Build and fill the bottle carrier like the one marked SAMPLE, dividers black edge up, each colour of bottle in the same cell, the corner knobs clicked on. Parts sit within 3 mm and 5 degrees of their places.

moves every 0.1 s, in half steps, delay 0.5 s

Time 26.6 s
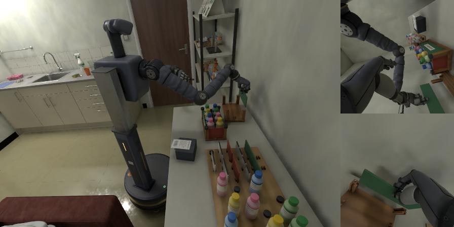C533 R622643524503600499598496483000t515542624i524555626m506555625r490542556l478542551e536619479 L530620557585528455542518589096t515512623i521394624m504394625r487393622l472396602e425593604

R487510495499504494500
R489510494
R494506497t509548465i493472484m498474483r500501500
hold
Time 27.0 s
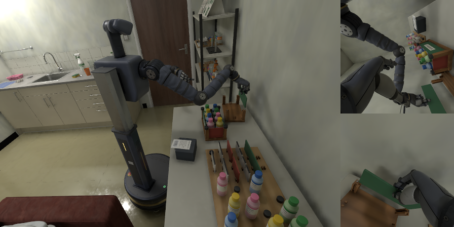C533 R622644525504600499598496483000t515542624i524555626m506555625r490542556l478542551e535620480 L530620556585528455542518589096t515512623i521394624m504394625r487393622l472396602e425593604

hold
hold
hold
hold
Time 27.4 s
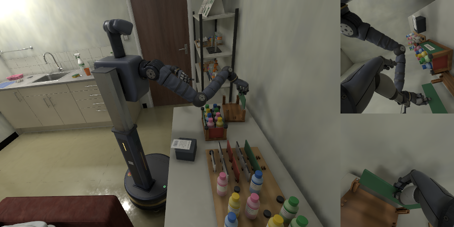C533 R620646524507600499598493481000t515542624i524555626m506555625r490542556l478542551e534621478 L530620556585528455542518589096t515512623i521394624m504394625r487393622l472396602e425593604

hold
R500500502500498500500
R502502502
R502510502500498500500
R500516502
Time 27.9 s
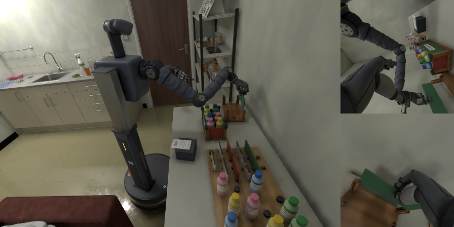C533 R620646524507600499598493481000t515542624i524555626m506555625r490543556l478542551e534621478 L530620556585528455542518589096t515512623i521394624m504394625r487393622l472396602e425593604

R498512500
R498504500
hold
hold
R500498500
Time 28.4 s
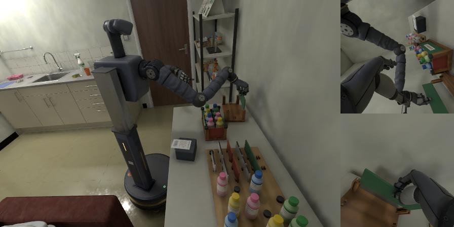C533 R620648524506600499598493482000t515542624i524555626m506555625r490543556l478542551e533622478 L530620557585528455542518589096t515512623i521394624m504394625r487393622l472396602e425593604

hold
hold
R500496500
hold
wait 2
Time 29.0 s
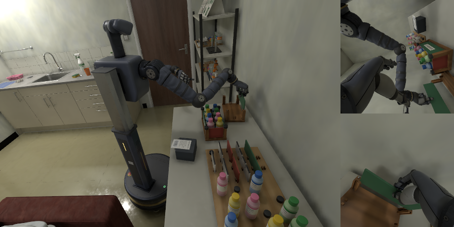C533 R620649524506600499598493482000t515542624i524555626m506555625r490543556l478542551e533622478 L530620557585528455542518589096t515512623i521394624m504394625r487393622l472396602e425593604

R500524500
R500548500
R498564500i493471483m498474482
R498566500
R500556500
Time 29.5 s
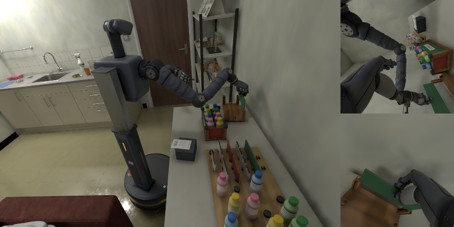C533 R620649524506600499598493482000t515542624i524555626m506555625r490543556l478542551e533622478 L530620557585528455542518589096t515512623i521394624m504394625r487393622l472396602e425593604

R500542500
R500522502
hold
R498498500
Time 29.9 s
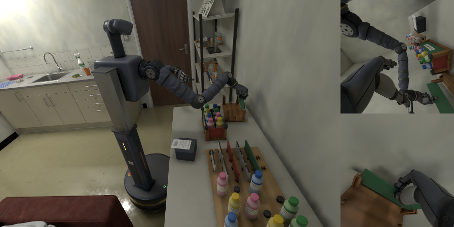C533 R620658524506600499598494482000t515542624i524555626m506555625r490543556l478542551e531625478 L530620557585528455542518589096t515512623i521394624m504394625r487393622l472396602e425593604

hold
Rt505539477i494477489m498480488
Rt501514495i498492497m499493497
Rt500499500i500501500m500501500
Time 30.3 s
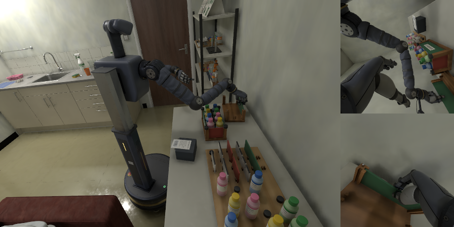C533 R620667524506600499598494482000t516542624i524555626m506555625r490543556l478542551e529627480 L530620557585528455542518589096t515512623i521394624m504394625r487393622l472396602e425593604

Rt500498500i499502500m500502500
R500500500t500497499i500503499m500503499
Rt500497499i500504499m500504499
Rt500486499i500512499m500512500r500498504l501498503
Rt500486500i500511500r500499504l500499503
Rt500489500i500507500m500507500r500498507l501498506
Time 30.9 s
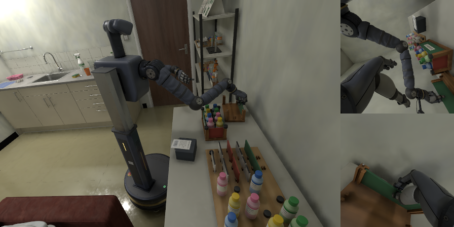C533 R620667524506600499598493482001t515540625i524556626m506557626r490543556l478542551e529627480 L530620557585528455542518589096t515512623i521394624m504394625r487393622l472396602e425593604

Rm500501500
R500494500r500500504l500499502
R500470500r500500502l500500502
R497442495r500500502
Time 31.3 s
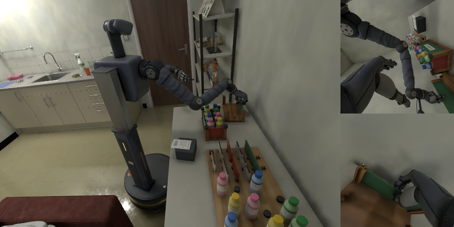C533 R620667524506600499598493482017t515532624i524564625m506565625r490542558l478541552e529627480 L530620557585528455542518589096t515512623i521394624m504394625r487393622l472396602e425593604

R491426474l501499502
R482424446500498502500r500500502l501500501e498478447
R474434422l501500501e486482432
R471444413500498502500l500500501
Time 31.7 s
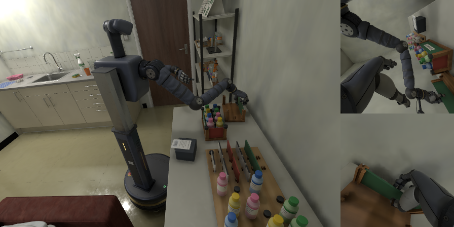C533 R620666524506600499598494482028t515525624i524568625m506568625r490541564l478540557e529627479 L530620557585528455542518589096t515512623i521394624m504394625r487393622l472396602e425593604

R468454411500498502500
R464462408500498502500
R461468405500496502500
R459474405
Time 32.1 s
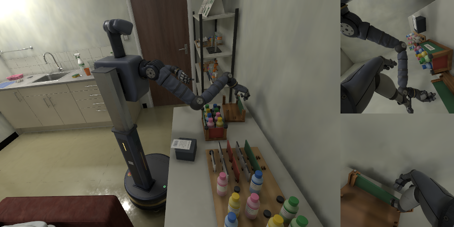C533 R618652519506600499598494483028t515525624i524568625m506568625r490541565l479539559e530624473 L530620557585528455542519589096t515512623i521394624m504394625r487393622l472396602e425593604

R459480403499498504500
R457486403499498504500e447504458
R453492404500498502500e441504458
R451498403500498502500
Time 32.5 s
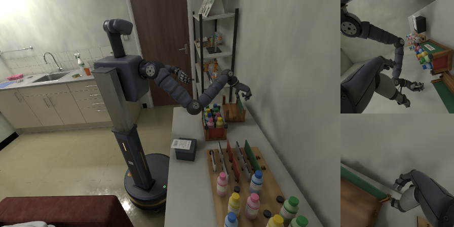C533 R612642499506600499599494485028t515525624i524568625m506568625r490541566l478539560e522624459 L530620556585528455542518589096t515512623i521394624m504394625r487393622l472396602e425593604

R450502405500498502500
R450508407500496502500
R448514409
R447520411500498502500
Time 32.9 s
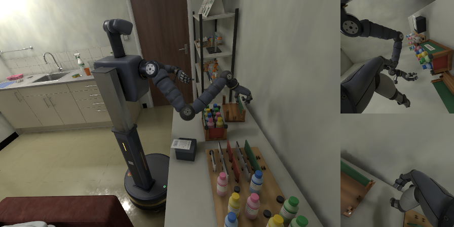C533 R601637475504600500599496487028t515525624i524568625m506568625r490541566l478539560e507626448 L530620557585528455542518589096t515512623i521394624m504394625r487393622l472396602e425593604

R445526413499498504500
R445530414500498502500
R444536416500498502500
R446544419500498502500
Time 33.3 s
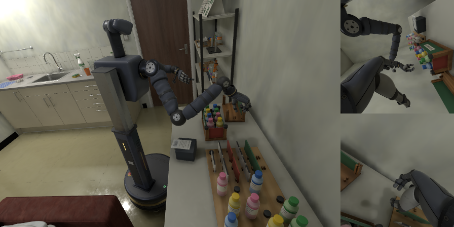C533 R591637456503600500599497489028t515525624i524568625m506568625r490541566l478539560e497627443 L530620556585528455542518589096t515512623i521394624m504394625r487393622l472396602e425593604

R447552425500498502500
R450558432500498502500
R464556451
R479548472
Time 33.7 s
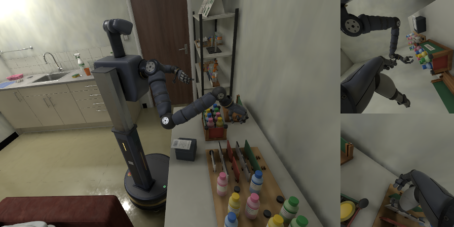C533 R578644434501600500600499491028t515525624i524568625m506568625r490541566l478539560e479628439 L530620556585528455542518589096t515512623i521394624m504394625r487393622l472396602e425593604

R492530490
hold
hold
hold
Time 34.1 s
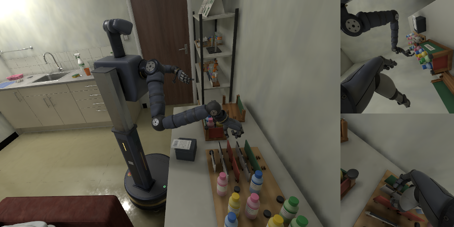C533 R568654420500600500600500493028t515525624i524568625m506568625r490541566l478539560e470629439 L530620556585528455542518589096t515512623i521394624m504394625r487393622l472396602e425593604

R498516500t500504500i500496500m500495500
R496534497
R496538497
R498532500t500503500i499496500m500495500
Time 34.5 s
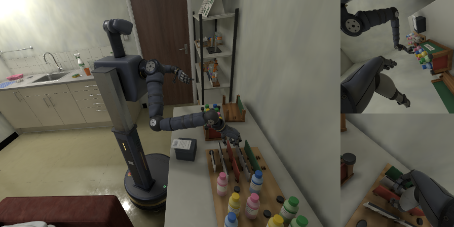C533 R565661416500600500600500493028t515525624i524568625m506568625r490541566l478539560e468630440 L530620557585528455542518589096t515512623i521394624m504394625r487393622l472396602e425593604

R500518502i500496500m500495500
R498506500t499502500i500496500m500495500
Rt499503500i500496500m500495500
Ri500496500m500495500
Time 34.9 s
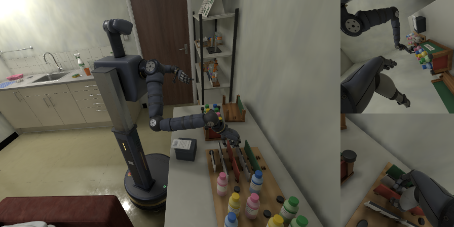C533 R565664416500600500600500493023t515527624i524566625m506565625r490541566l478539560e467631441 L530620557585528455542518589096t515512623i521394624m504394625r487393622l472396602e425593604

Rt500503500i500496500m500495500
Rt500503500i500496500m500495500
Rt500503500i500496500m500496500
Rt500503500i500496500m500499500
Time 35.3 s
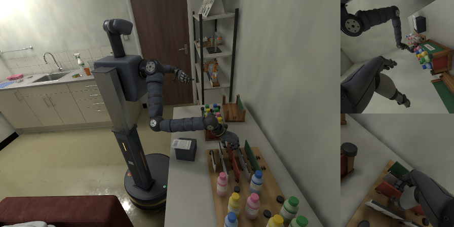C533 R565669416500600500600500493015t515530624i524561625m506559625r490541566l478539560e467632442 L530620557585528455542518589096t515512623i521394624m504394625r487393622l472396602e425593604

Rt500504500i500495500
Rt501508498i499496499m499494497r500500499
R500500500t503528488i496488494m498484491r500500497l501500498
Rt507543473i494479487m497476484
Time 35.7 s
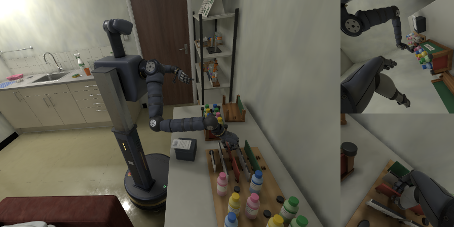C533 R565669416500600500600500493006t515534624i524556625m507553626r490541566l478539560e467632442 L530620557585528455542518589096t515512623i521394624m504394625r487393622l472396602e425593604

Rt508547468i494477486m497474482r500500497l501501497
Rt508547468i495476487m496473482r500500497l501500497
hold
Rr500500497l500500498
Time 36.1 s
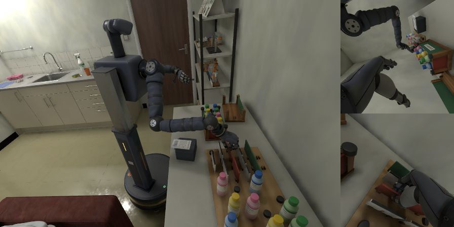C533 R565669416500600500600500493002t515535624i524553626m506553626r490541566l478539560e467632442 L530620557585528455542518589096t515512623i521394624m504394625r487393622l472396602e425593604

Ri494477486r500500497l500500498
hold
R498486500r500501497l500501498
R498460500
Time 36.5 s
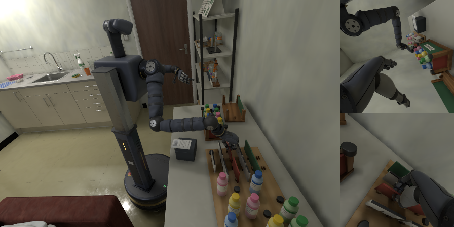C533 R565669416500600500600500493000t515538623i523551624m507551625r490541562l479539556e467632442 L530620556585528455542518589096t515512623i521394624m504394625r487393622l472396602e425593604

R502430502500498500500
R511410508502494500500i494478487m497474481r500501498l500501499
R531410520500486500500
R552426536500476500500
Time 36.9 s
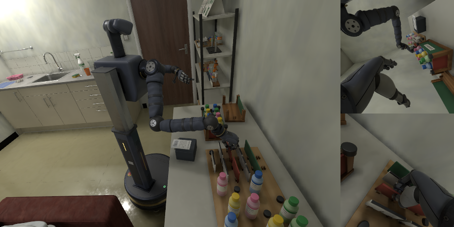C533 R565669416500600500600500493000t515538623i523551624m507551625r490540559l479539554e467632442 L530620556585528455542518589096t515512623i521394624m504394625r487393622l472396602e425593604

R565448547502468498500
R568470551502466498500
R565484555500464500500
R560492558500464500500
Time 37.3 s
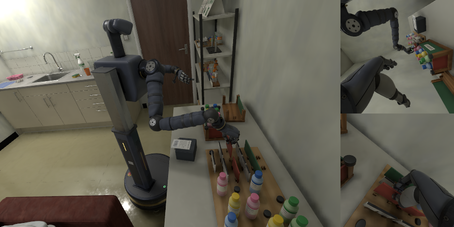C533 R566653417500600500600500496000t515538623i523551624m506551626r490542557l478541552e471626436 L530620557585528455542518589096t515512623i521394624m504394625r487393622l472396602e425593604

R554496559500464498500
R550498562500464498500
R545496563502464498500
R541496565502464498500
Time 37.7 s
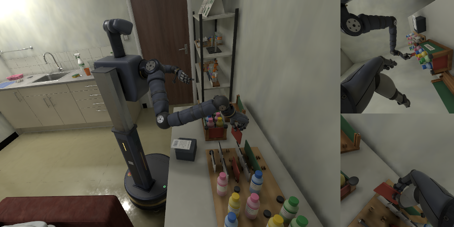C533 R580643427501600501598499520000t515538623i523551624m506551626r490542556l478541552e485620432 L530620556585528455542518589096t515512623i521394624m504394625r487393622l472396602e425593604

R534496567500466498500
R530496571500466498500
R525496572500464498500
R521498575500464498500
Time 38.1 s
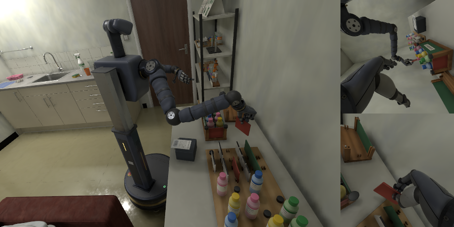C533 R592642441501600501589499546000t515538623i523551624m506551626r490542556l478541552e498617434 L530620556585528455542518589096t515512623i521394624m504394625r487393622l472396602e425593604

R516498576502464500500
R512496578502464500500
R507496581500464498500
R503496584500464498500t507546468m497473480r499501499l500501499
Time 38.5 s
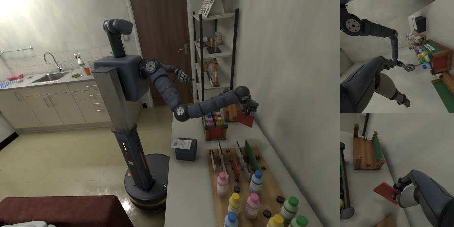C533 R600642456501600502573498568000t515538623i523551624m506551626r490542556l478541552e509614438 L530620556585528455542518589096t515512623i521394624m504394625r487393622l472396602e425593604

R496498585502466500500
R492500586502466500500
R492504578502468498500
R491512559502476498500
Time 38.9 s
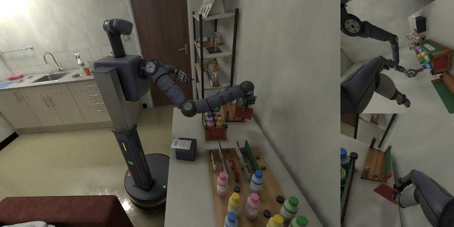C533 R603641473501600502551497586000t515538623i523551624m506551626r490542556l478541552e518612443 L530620556585528455542518589096t515512623i521394624m504394625r487393622l472396602e425593604

R491514535502486500500
R495506515500494500500
hold
R500498500
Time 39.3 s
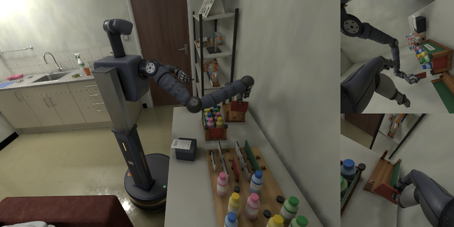C533 R602641492501600503527497596000t515538623i523551625m506551626r489543555l478542551e525610449 L530620557585528455542518589096t515512623i521394624m504394625r487393622l472396602e425593604

hold
R502502500502500498500
R502508502503498496500
R502510502503496496500
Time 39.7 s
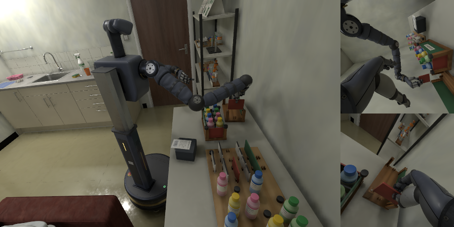C533 R601644499500600503517497598000t515538623i523551625m506551626r489543555l478542551e526610450 L530620557585528455542518589096t515512623i521394624m504394625r487393622l472396602e425593604

R502508500
R500504500500500498500
R498502500
hold
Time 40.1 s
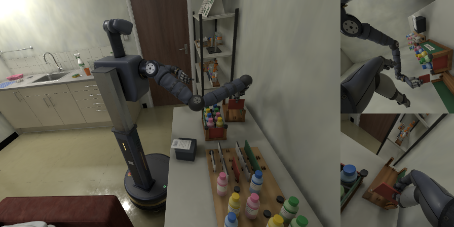C533 R602644499501600504517495598000t515538623i523551625m506551626r489543555l478542551e526611450 L530620557585528455542518589096t515512623i521394624m504394625r487393622l472396602e425593604

hold
hold
hold
hold
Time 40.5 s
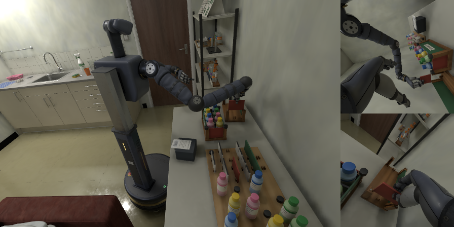C533 R602646499503600505516494599000t515538623i523551625m506551626r489543555l478542551e526612451 L530620557585528455542518589096t515512623i521394624m504394625r487393622l472396602e425593604

R500502500
R500510500
R498518500
hold
R500504500t507545469i494478488m497472479
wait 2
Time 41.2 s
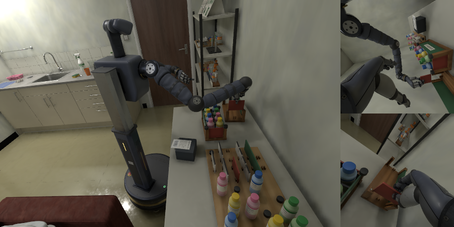C533 R602647499503600505516494599000t515538623i523551625m506551626r489543555l478542551e526612451 L530620556585528455542518589096t515512623i521394624m504394625r487393622l472396602e425593604

hold
hold
hold
R498496500
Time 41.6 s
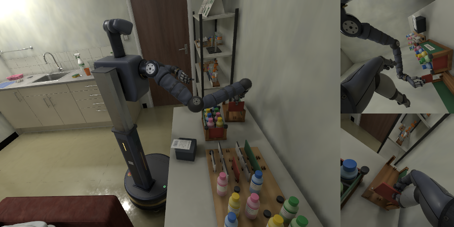C533 R602649499503600505516494599000t515538623i524552625m506551626r489543555l478542551e525613451 L530620556585528455542518589096t515512623i521394624m504394625r487393622l472396602e425593604

hold
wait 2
R500524500
R500548500
R500562500502498500500
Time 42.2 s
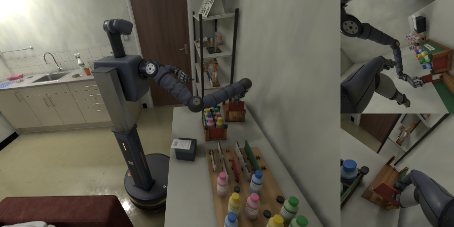C533 R602648499503600505516494599000t515538623i524552625m506551626r489543555l478542551e525613451 L530620557585528455542518589096t515512623i521394624m504394625r487393622l472396602e425593604

R500566500
R498558500t506545470i494477487m497472478
R498542500
R498522500
hold
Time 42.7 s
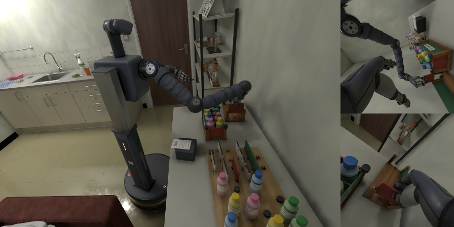C533 R602655499503600505515494599000t515538623i524552625m506551626r489543555l478542551e525615453 L530620556585528455542518589096t515512623i521394624m504394625r487393622l472396602e425593604

R500500500
hold
hold
hold
